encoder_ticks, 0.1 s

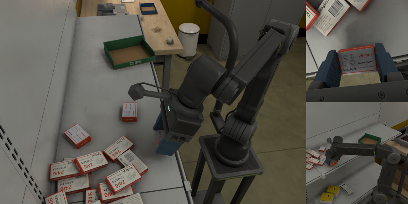R joints -43 -12 103 -15 75 -131, 301 153 47, 36 -1 -93, -7 -100 -2, 55. Camera 390 489 474, -13 -72 -68, -99 16 2
1560,1906,3215,1877,2904,560,55

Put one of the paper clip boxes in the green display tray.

1655,1883,3207,1889,2949,556,45
